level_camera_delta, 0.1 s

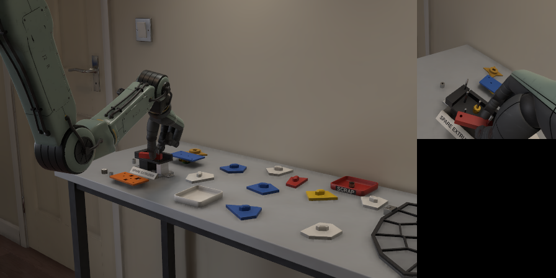R -155 427 1565, -24 96 13, 49 0 87, 3, tips 20 39 148, 22 70 150, 8 52 79, -13 50 71. Camera 499, 0 24 97, 100 1 0

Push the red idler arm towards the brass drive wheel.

R500493500500501500497t501509498i501490497m500501497r500501497
